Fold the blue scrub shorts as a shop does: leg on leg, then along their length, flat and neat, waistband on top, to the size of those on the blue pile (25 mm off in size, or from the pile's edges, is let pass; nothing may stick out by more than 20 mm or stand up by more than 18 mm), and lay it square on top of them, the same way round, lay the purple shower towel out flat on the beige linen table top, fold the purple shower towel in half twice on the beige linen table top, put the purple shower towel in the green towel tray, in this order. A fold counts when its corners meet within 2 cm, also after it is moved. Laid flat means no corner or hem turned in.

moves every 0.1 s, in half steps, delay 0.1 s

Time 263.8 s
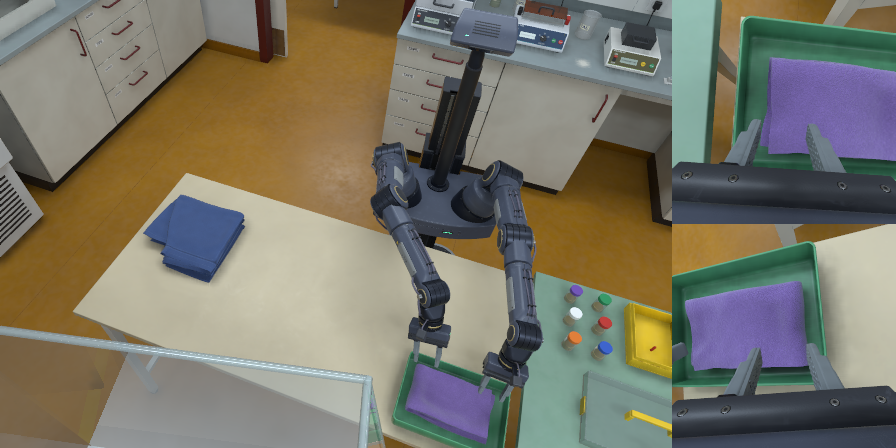C550 R580824391503589455408521534050e552762491 L624831369482593467407495536050e647773467

hold
hold
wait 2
R501498502
hold
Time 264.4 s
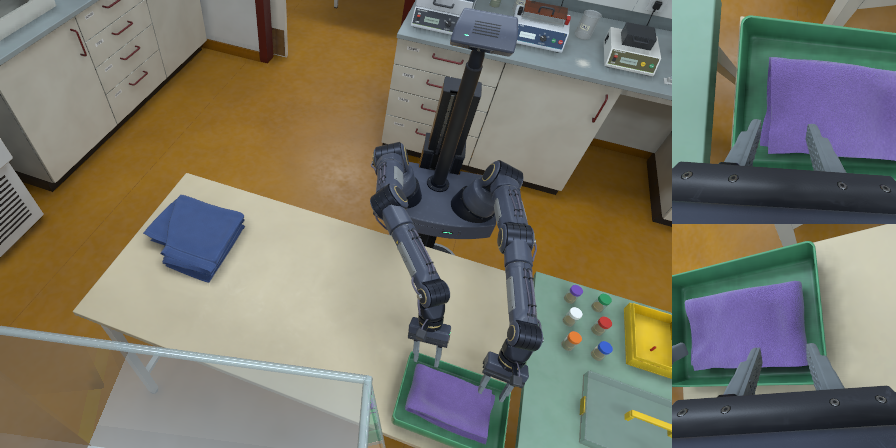C550 R579824391503589455408521534050e552762491 L624831370482593467407495536050e647773467

hold
R499498502
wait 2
R500498506500500500540 L500500506
R500496513502498499540 L498500509
R496494522502496499540 L494500514502500499500
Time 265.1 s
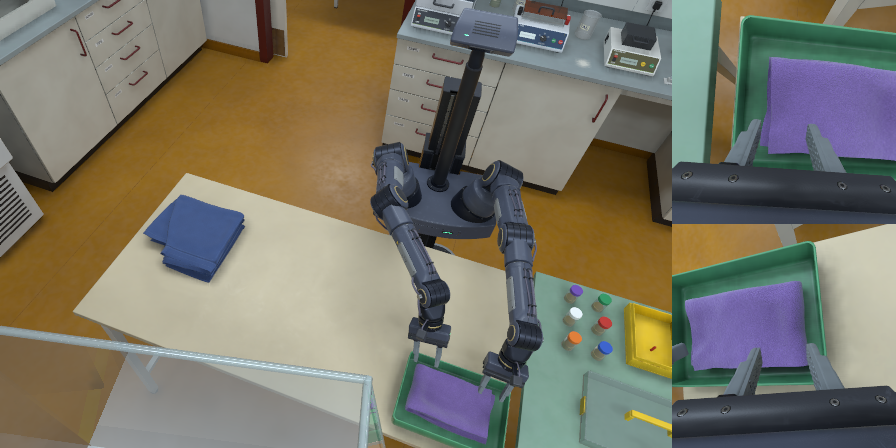C550 R580824391503589455408521534050e552762491 L624831370482593467407495536050e647772467

R496492530502496499540 L491504517
R495490541502496501540 L489508520502500499500
R494490552505494503532e466472518 L490510522504500499500
R493488560507492502500 L490514524503500497500
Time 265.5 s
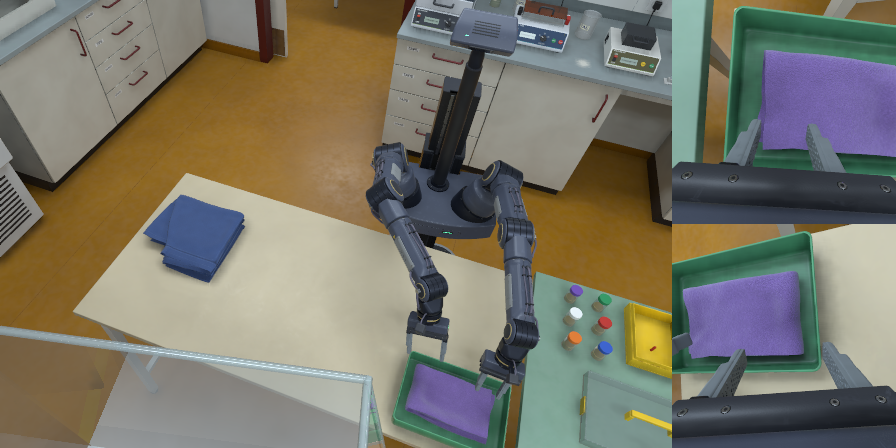C550 R579823397504590457407520532092e547757494 L622832372482593468407495536050e646768468

R493488562507492502500 L490518524503500497500
R494488564507492502500 L492520521506500498500
R492488565509492502500 L495524518
R494486564508492500500 L497526518502500499500
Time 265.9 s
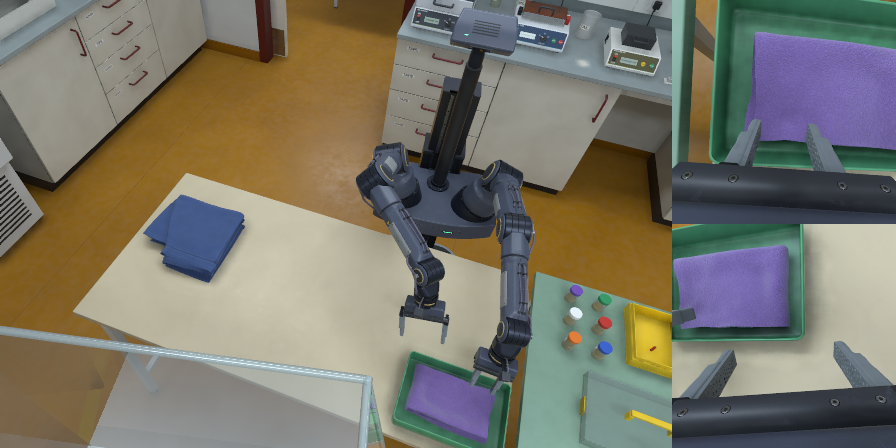C550 R578821410505592461405517527110e539748501 L620836377484595472407495535050e644765470

R494486564506492500500 L498526515
R493488560507492502500 L501526510
R495490554507492502500 L501526504
R496492545505494503500 L503522497
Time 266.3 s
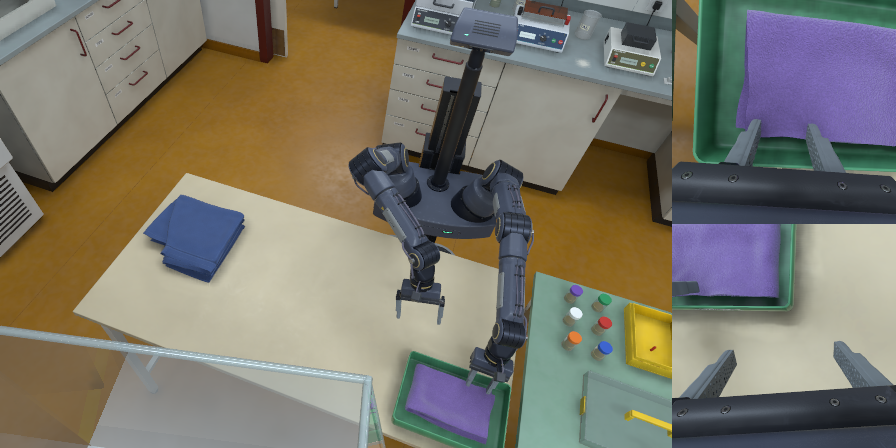C550 R576818424507594466404515522110e534741508 L620842379485595472407495535050e643765470

R498494534504496501500 L503514495
R499494523 L503508497
R498496515502498499500e490504503 L501504498
hold
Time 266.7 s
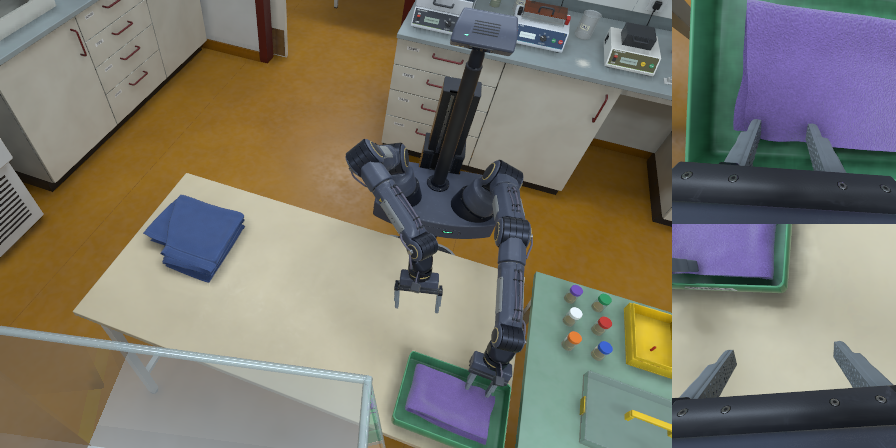C550 R576817431507595469403514519110e532737512 L620846378484595472407495535050e643769469

hold
hold
L501500504
hold
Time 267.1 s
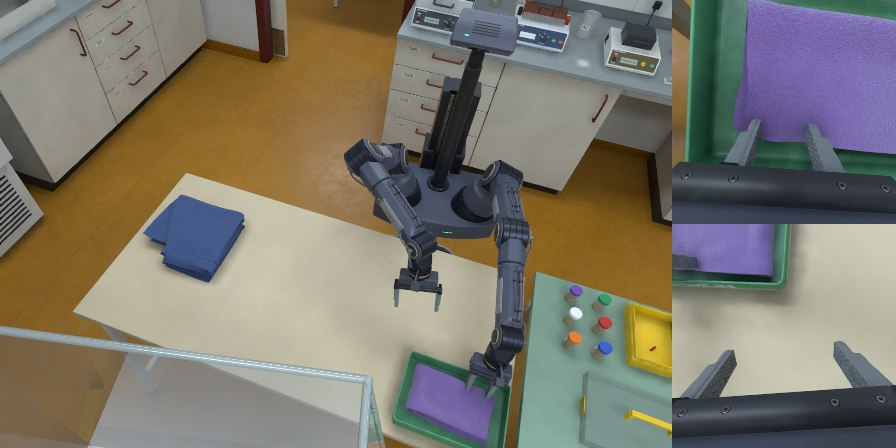C550 R576817432507595470403514519110e531738513 L620847378485595472407495535050e643769469

hold
L501500502
L501502502
L501504502
L498504501
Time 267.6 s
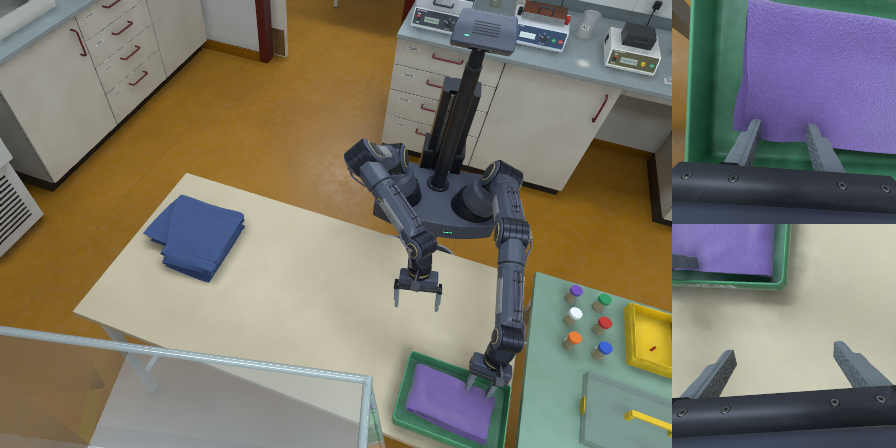C550 R576817432507595470403514519110e531738513 L620847378484595472407495535050e643769468

L498504501
L501504502
L502506501
hold
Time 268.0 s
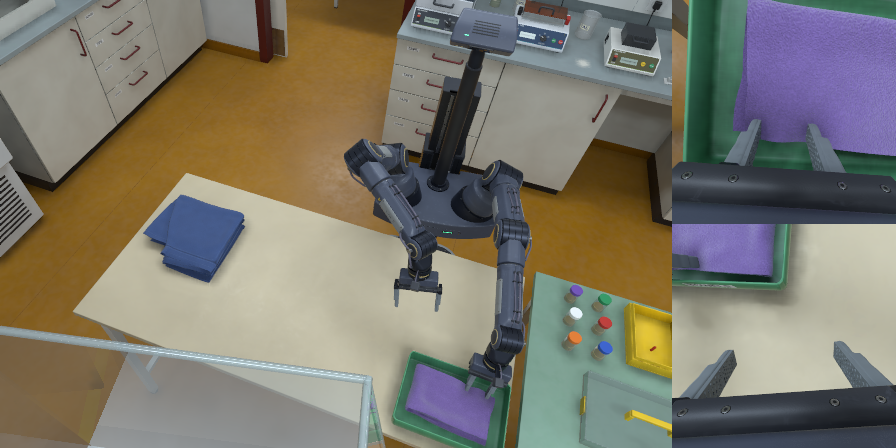C550 R576817432507595470403514519110e531738513 L620847377485595472407495535050e643770468

L501506502
L502506501
hold
L502508501
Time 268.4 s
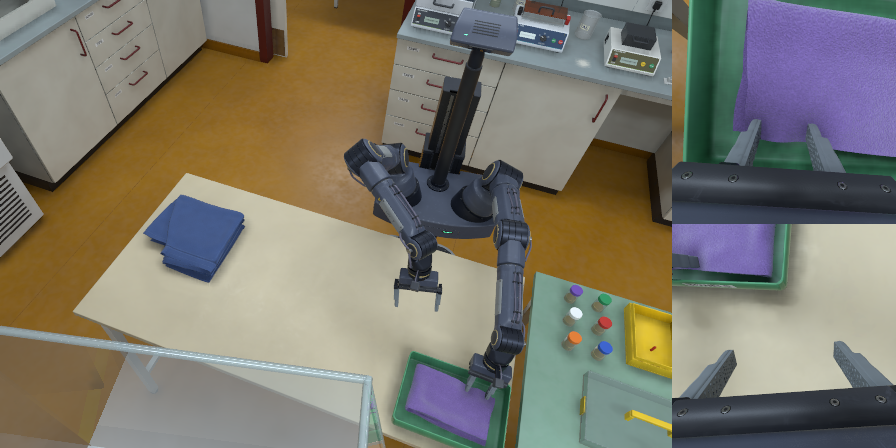C550 R576817432507595470403514519110e531738513 L620848377485595472407495535050e643771468

hold
hold
L503498503
L503496503
